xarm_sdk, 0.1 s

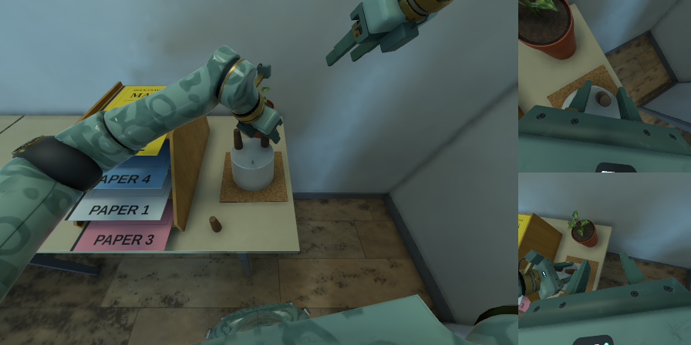R 577 -253 317, 62 18 -76, 26 -97 -2, 55. L 568 -98 140, 31 -41 -86, -78 -62 1, 46. Base. Head -10 53. Camera 209 -12 454, 60 -10 -80, -17 -99 0
right.set_servo_cartesian([576.6, -253.1, 317.5, -178.3, -40.1, 13.8])
right.set_gripper_position(423)
left.set_servo_cartesian([568.3, -98.5, 140.4, 179.3, -30.6, -51.3])
left.set_gripper_position(357)
base.move(0.0, 0.0, 0.0)
head.move(-9.7, 52.8)

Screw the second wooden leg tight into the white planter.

right.set_servo_cartesian([576.5, -253.3, 317.4, -178.3, -40.1, 13.7])
left.set_servo_cartesian([565.8, -95.5, 138.7, 176.5, -19.5, -40.1])
base.move(0.0, 0.1, 0.0)
